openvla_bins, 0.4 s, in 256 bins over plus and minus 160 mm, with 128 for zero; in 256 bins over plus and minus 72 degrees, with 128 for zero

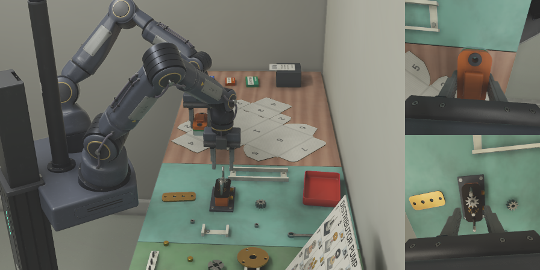R 62 93 1889, 3 90 44, 99 2 -10, 43. L -5 -36 2108, 3 89 45, -99 -2 10, 48. Base. Camera 1911, -3 -89 -45

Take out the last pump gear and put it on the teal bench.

127 131 130 128 128 128 99 128 128 128 128 128 128 88 128 128 128
